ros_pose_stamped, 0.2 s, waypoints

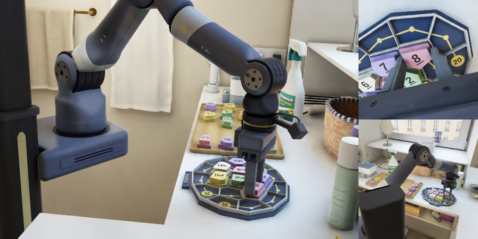R 74 -582 37, 0 0 -100, -96 -28 0, 43. Base. Camera -629 -1000 414, 71 64 -29, 68 -74 4
pose: {position: {x: 0.0737, y: -0.5818, z: 0.0372}, orientation: {x: 0.799, y: -0.601, z: 0.001, w: 0.001}}
gripper: {position: 0.0425}
base: {forward: 0.0000, left: 0.0000, turn_left: 0.000}

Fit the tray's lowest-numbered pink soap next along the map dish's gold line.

pose: {position: {x: 0.0737, y: -0.5813, z: 0.0344}, orientation: {x: 0.801, y: -0.598, z: 0.003, w: 0.004}}
gripper: {position: 0.0525}
base: {forward: -0.0002, left: 0.0002, turn_left: 0.000}
